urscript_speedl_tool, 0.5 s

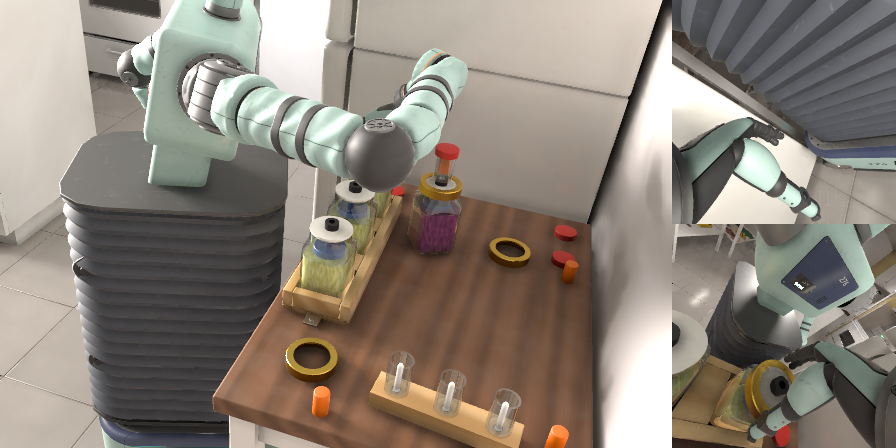R 115 559 1086, 0 100 -1, -78 0 63, 81, tips 14 -9 104, 18 91 104, 4 89 105. L -206 1008 1489, 0 100 0, -68 0 73, 81, tips 13 10 103, 18 -89 104, 3 -89 105. Base. Camera 1521, 4 55 84, 100 -8 0

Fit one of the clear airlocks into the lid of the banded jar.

speedl(in_tool([0.000, 0.000, -0.024, 0.00, 0.00, 0.00]), a=5) # right
rq_move(0) # right
set_thumb([0.000, 0.000, 0.000]) # right
set_index([0.000, 0.000, 0.000]) # right
set_middle([0.000, 0.000, 0.000]) # right
speedl(in_tool([0.000, 0.000, 0.000, 0.00, 0.00, 0.00]), a=5) # left
rq_move(0) # left
set_thumb([0.000, 0.000, 0.000]) # left
set_index([0.000, 0.000, 0.000]) # left
set_middle([0.000, 0.000, 0.000]) # left
set_base([0.000, 0.000, 0.000])
